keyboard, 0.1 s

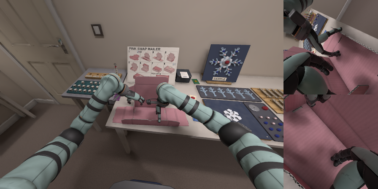R 91 497 308, -3 86 -51, 6 51 86, 81, tips 13 -10 103, 18 89 104, 3 85 106. L -45 436 366, 2 97 25, -100 0 7, 56, tips 12 -5 105, 17 -74 106, 4 -74 105. Base. Camera 535, -1 70 71, 100 2 0

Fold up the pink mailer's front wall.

R> middle 0 1 -1
